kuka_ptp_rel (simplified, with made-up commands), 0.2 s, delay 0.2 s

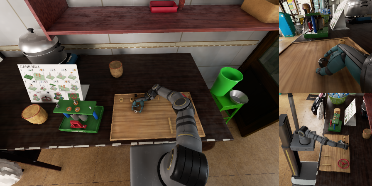R joints 24 100 53 48 -8 73 -56, 466 145 760, -70 31 -65, 42 91 0, 30, tips 13 10 104, 13 69 105, 5 36 62. Torso joints 578. Base. Camera 15 153 1543, 61 -4 -79, -7 -100 0

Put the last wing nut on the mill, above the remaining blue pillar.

PTP_REL {A1 -0.02, A2 0.01, A3 0.01, A4 -0.05, A5 -0.01, A6 0.03, A7 0.01}
GRIP(19.5)
SET_thumb({thumb_x -0.7, thumb_y 1.9, thumb_z 0.1})
SET_index({index_x -0.8, index_y -2.8, index_z 0.1})
